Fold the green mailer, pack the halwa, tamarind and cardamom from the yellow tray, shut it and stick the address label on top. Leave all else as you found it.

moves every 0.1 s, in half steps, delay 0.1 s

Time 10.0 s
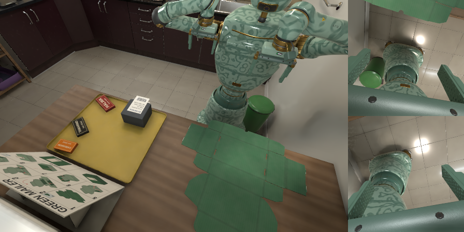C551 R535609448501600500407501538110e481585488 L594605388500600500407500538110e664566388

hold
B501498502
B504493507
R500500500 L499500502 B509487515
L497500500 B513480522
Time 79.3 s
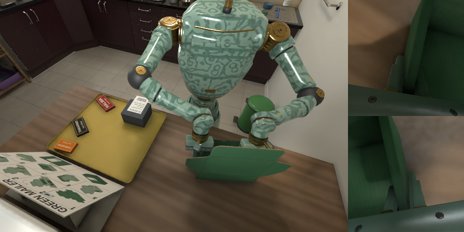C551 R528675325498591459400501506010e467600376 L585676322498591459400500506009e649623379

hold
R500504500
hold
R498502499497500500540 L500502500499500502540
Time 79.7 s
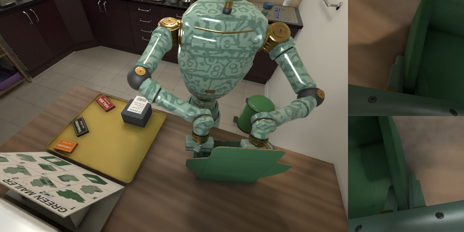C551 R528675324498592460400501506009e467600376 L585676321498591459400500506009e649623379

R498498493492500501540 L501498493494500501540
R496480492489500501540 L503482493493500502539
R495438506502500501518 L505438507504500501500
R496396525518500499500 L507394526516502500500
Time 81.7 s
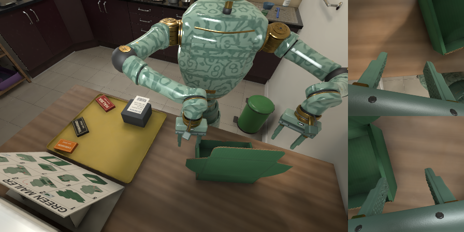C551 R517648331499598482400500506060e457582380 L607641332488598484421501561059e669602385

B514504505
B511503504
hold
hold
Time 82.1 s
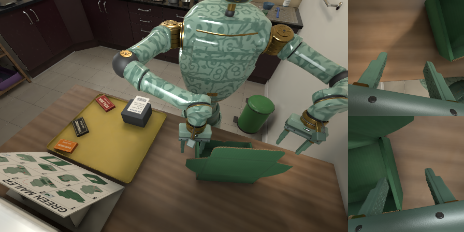C551 R520649325499598482400500504060e459582373 L610641327488598484420500560059e671602381

hold
hold
hold
R474498546510484500513
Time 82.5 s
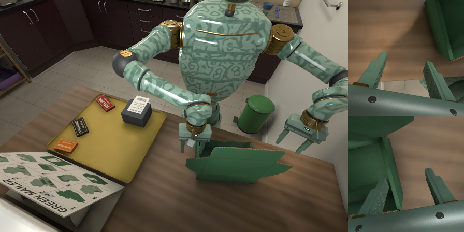C551 R520649325499598482400500504060e459582373 L610641327488598484420500560059e671602381

R446496590520470501500
R428496606523466500500
R423496602522468502500
R416498595516470503500
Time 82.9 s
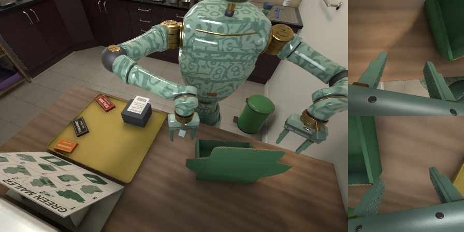C551 R509648341501600494401500485073e448582380 L610641327488598484420500560059e671602381

R409498588512474502500
R399500581507480501500
R396500575504482501500
R394500571504484501500
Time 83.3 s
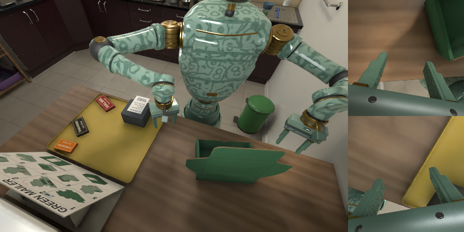C551 R489648359501600500405501469073e431583397 L610641327488598484420500560059e671602381

R394500571503484500500
R392500570502484501500
R394500569502484501500
R394500569502484501500
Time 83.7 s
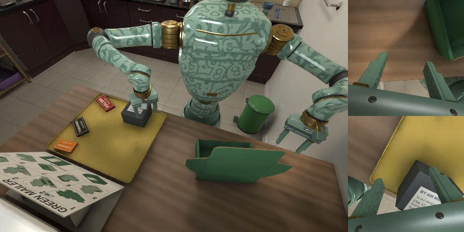C551 R467648373501600500409501458073e419586424 L610641327488598484420500560059e671602381

R394500569502484501500
R392500567502484501500
R392500567502484501500e514518617
R392500567502484501500e523522606
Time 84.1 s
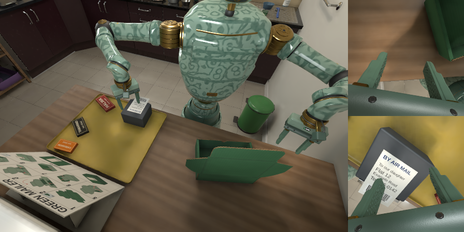C551 R444648387501600501415501447073e418589452 L610641327488598484420500560059e671602381

R395500567500484500500e528520597
R392500567499484502500e531516583
R391502569500484503500e530522568
R392508567502484501500e527526553
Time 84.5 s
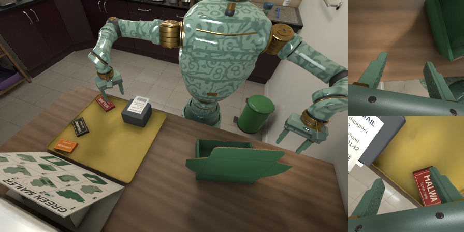C551 R422648401501600500422501438073e423593472 L610641327488598484420500560059e671602381

R399518562502486501500e523526539
R425554545502490501500e517532524 Le500498500
R457586527499494502500e514538508
R481568511e507528503
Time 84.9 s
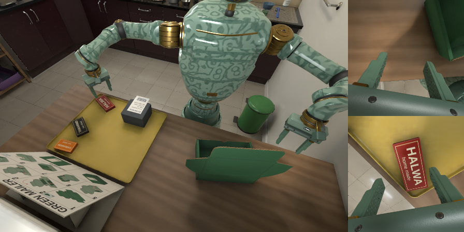C551 R404656412501600501427501431073e428599480 L610641327488598484420500560059e671602381

L500500500
hold
R502498501
R499506502
